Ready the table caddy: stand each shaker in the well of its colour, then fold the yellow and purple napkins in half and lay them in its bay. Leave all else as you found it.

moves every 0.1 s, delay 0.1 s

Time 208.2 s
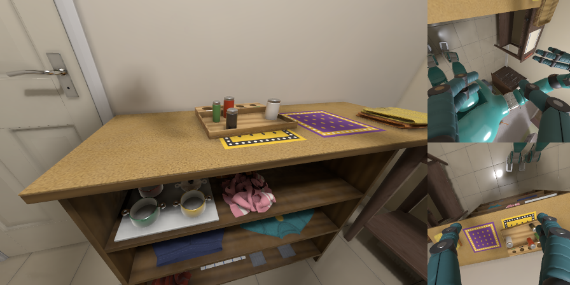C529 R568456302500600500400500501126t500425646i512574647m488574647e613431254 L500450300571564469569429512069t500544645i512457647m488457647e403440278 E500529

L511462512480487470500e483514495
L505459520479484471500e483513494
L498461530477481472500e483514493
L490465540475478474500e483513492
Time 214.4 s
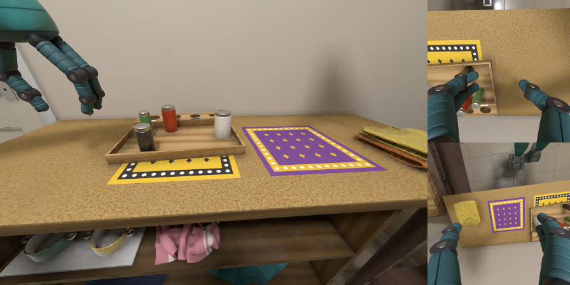C529 R568456302500600500400500501126t500425646i512574647m488574647e613431254 L432515310499599514400499500069t500544645i512457647m488457647e373449256 E500529

B516467509
B515469508
B513472508
B512474508
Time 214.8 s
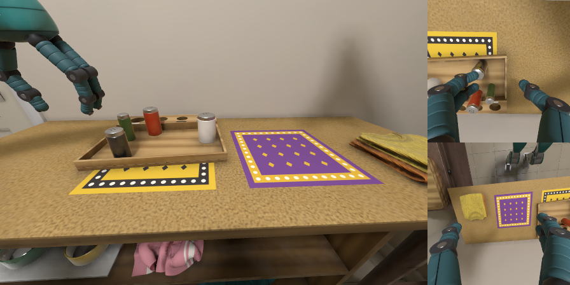C529 R568456302500600500400500501126t500425646i512574647m488574647e613431254 L432515310499599514400499500069t500544645i512457647m488457647e373449256 E500529

B511477507
B510479506
B509482505
B508484504
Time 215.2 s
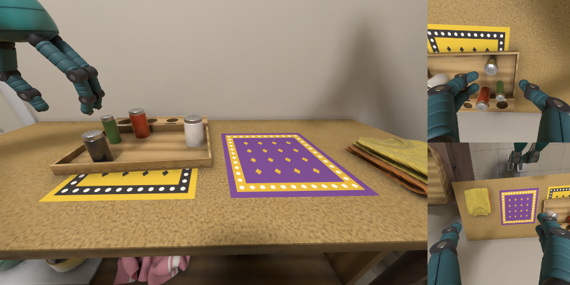C529 R568456302500600500400500501126t500425646i512574647m488574647e613431254 L432515310499599514400499500069t500544645i512457647m488457647e373449256 E500529

B506487503
B504491502
B503494502
hold
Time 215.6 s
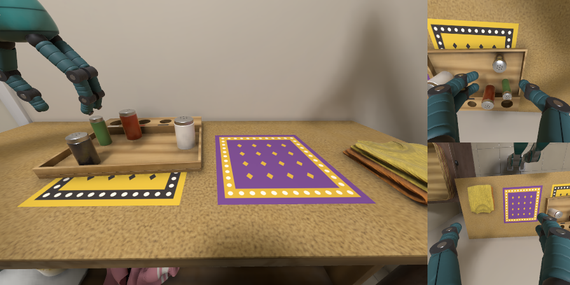C529 R568456302500600500400500501126t500425646i512574647m488574647e613431254 L432515310499599514400499500069t500544645i512457647m488457647e373449256 E500529

hold
hold
hold
hold
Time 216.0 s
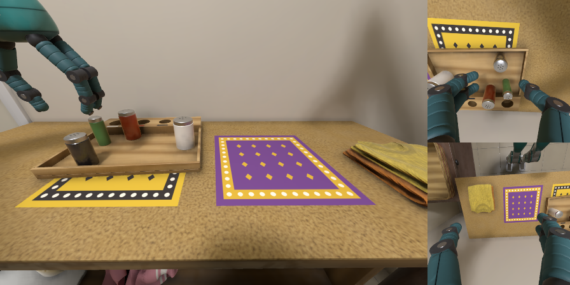C529 R568456302500600500400500501126t500425646i512574647m488574647e613431254 L432515310499599514400499500069t500544645i512457647m488457647e373449256 E500529

hold
L498512497t500495500i500505500m500505500
L495524494
L495532494499500501500t500495500
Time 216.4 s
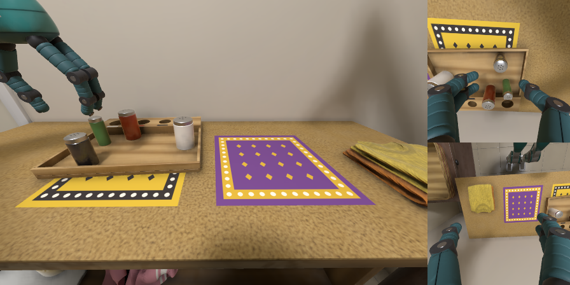C529 R568456302500600500400500501126t500425646i512574647m488574647e613431254 L431517309499599515400499500068t500543645i512458647m488458647e373450256 E500529

L497534496t500495500i500505500m500505500
L499532498t500495500i500505500m500505500
L500525500t500495500i500505500m500505500
L500514500t500495500i500505500m500505500
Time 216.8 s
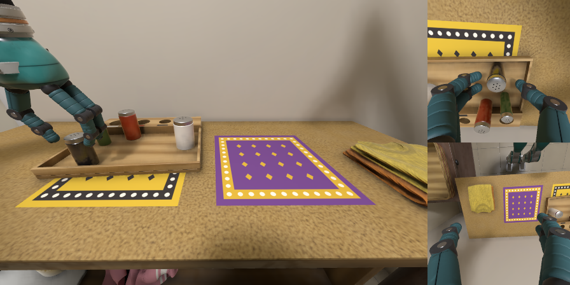C529 R568456302500600500400500501126t500425646i512574647m488574647e613431254 L430531307499599513400499500056t500537646i512464647m488464647e372456257 E500529

Lt500495500i500505500m500505500
L500500500t500495500i500505500m500505500
Lt500495500i500505500m500505500
Lt500495500i500505500m500505500
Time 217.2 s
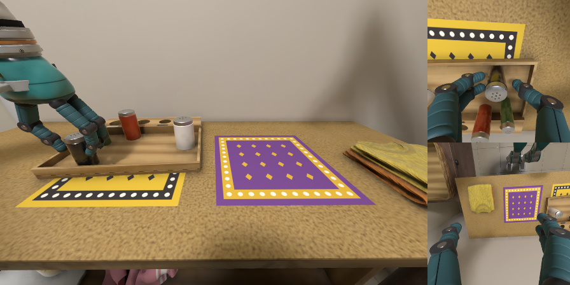C529 R568456302500600500400500501126t500425646i512574647m488574647e613431254 L430535307499599514400499500045t500531646i512469647m488469647e372458257 E500529

Lt500495500i500506500m500506500
Lt500495500i500506500m500506500
Lt500495500i500506500m500506500
Lt500495500i500506500m500506500
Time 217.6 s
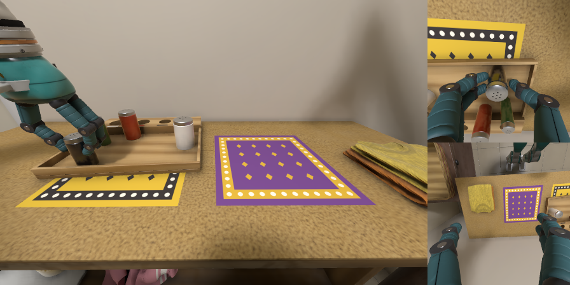C529 R568456302500600500400500501126t500425646i512574647m488574647e613431254 L430535307499599514400499500033t500526646i512475647m488475647e372458257 E500529

Lt500499500i500506500m500501500
Lt500494498i500504498m500505498
L500499500t500484494i500511496m500512496
L500490500t500476490i500516493m500518493
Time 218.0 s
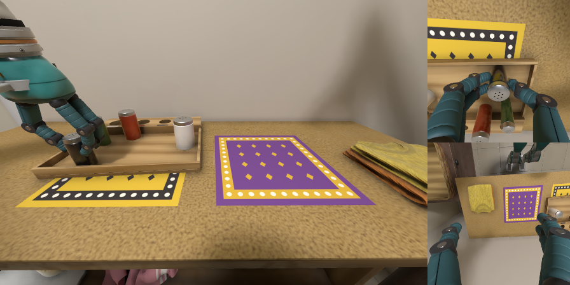C529 R568456302500600500400500501126t500425646i512574647m488574647e613431254 L430535307499599514400499500028t500524646i512479647m488478647e372458257 E500529

L502479501i500516494m500517494
L510471506i500517494m500518494
L520471514t500478491e514488515
L530481522t500475489i500519493m500520492
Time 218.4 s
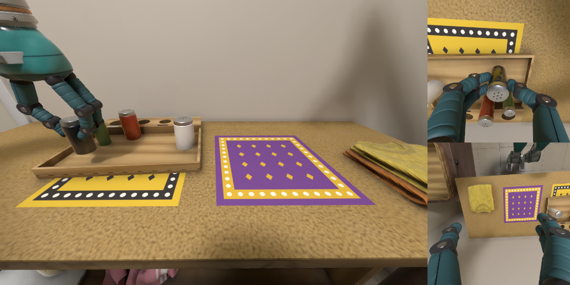C528 R568456302500600500400500501126t500425646i512574647m488574647e613431254 L433525309499599514400499500026t500522645i512480646m488479646e373455258 E500529

L537493527
L539500531
L535500533
L527501536
